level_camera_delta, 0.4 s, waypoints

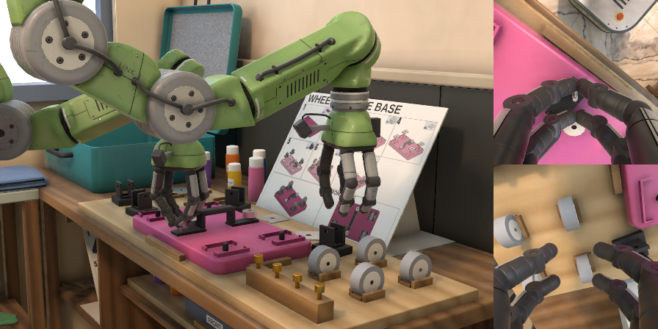R 160 269 1084, 0 100 0, -32 0 95, 34, tips 18 -25 147, 18 25 147, -18 25 147, -18 -25 146. L -119 329 1217, 0 100 0, -93 0 36, 0, tips 19 7 146, 18 -6 147, -18 -6 146, -18 6 147. Base. Camera 404, 0 19 98, 100 0 0

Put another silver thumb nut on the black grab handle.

R500500500500500500501t500500500i500500500m500499500r500500500 L501500501500609500500t500496498i500505498m500504498r500495497 B500500500
